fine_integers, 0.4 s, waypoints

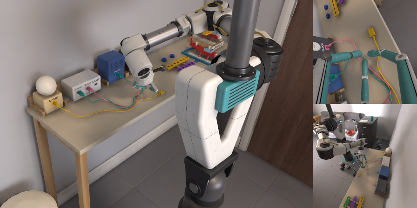R 542 -252 70, 38 -56 -73, -41 61 -68, 15, tips 0 -14 200, 12 7 199, -12 7 199. Base. Camera -318 578 831, 56 -59 -58, -68 -73 8
54236,-25178,6952,-8041,26170,-10238,1493,0,-1398,19953,1166,707,19946,-1201,716,19948,0,0,0

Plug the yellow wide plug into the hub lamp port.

53237,-30481,4617,-4365,27509,-11700,1493,0,-1346,19960,1168,720,19941,-1206,729,19943,-1,-5,-1
